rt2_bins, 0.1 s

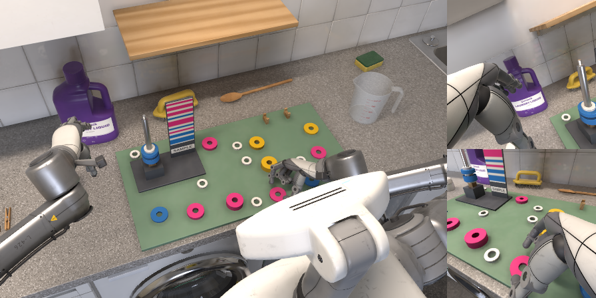R 471 -226 40, -7 57 -82, 99 11 -1, 33, tips 14 16 125, 16 85 126, 7 47 80, -11 43 72. L 652 235 246, 32 -28 -91, -94 5 -34, 104, tips 9 10 133, 25 -112 135, 6 -113 135, -11 -113 131. Camera -78 221 1054, 57 -28 -77, -41 -91 3

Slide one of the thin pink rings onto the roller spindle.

0 128 128 126 128 128 128 173 128 128 128 128 128 128 128 128 128 128 128 128 128 128 128 128 128 128 0 128 128 128 128 128 128 128 128 128 128 128 128
